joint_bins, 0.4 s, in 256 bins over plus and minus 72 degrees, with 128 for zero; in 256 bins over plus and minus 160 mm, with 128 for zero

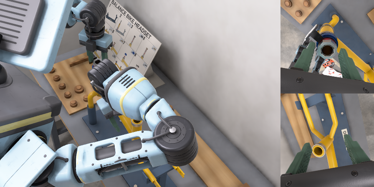R joints 135 45 -97 133 -85 101 16, 382 -219 335, 18 -27 -95, -92 31 -26, 65. L joints 125 20 -89 89 -80 94 87, 510 62 342, 0 -1 -100, 31 -95 1, 47. Torso joints 427. Base. Camera -160 -758 1276, 51 46 -73, 68 -73 2

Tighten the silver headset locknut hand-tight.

128 128 128 128 128 128 128 150 130 128 125 128 130 126 207 109 128 128 128 128
